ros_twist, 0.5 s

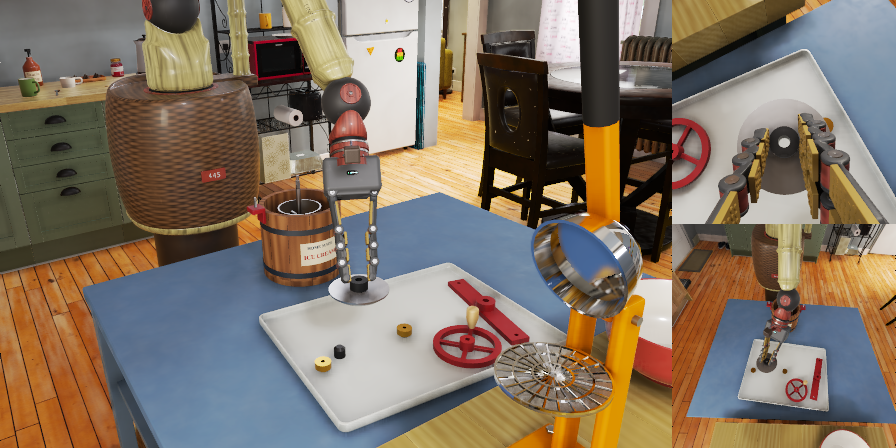R 817 9 1008, 48 -24 -85, -46 -89 0, 27. Base. Camera 1517 -452 1435, -79 48 -38, 53 85 -3

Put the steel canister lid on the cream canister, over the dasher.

twist: {linear: {x: -0.197, y: 0.042, z: 0.110}, angular: {x: 0.00, y: -0.01, z: 0.16}}
gripper: {position: 0.017}
cmd_vel: {linear: {x: 0.000, y: 0.000}, angular: {z: 0.000}}
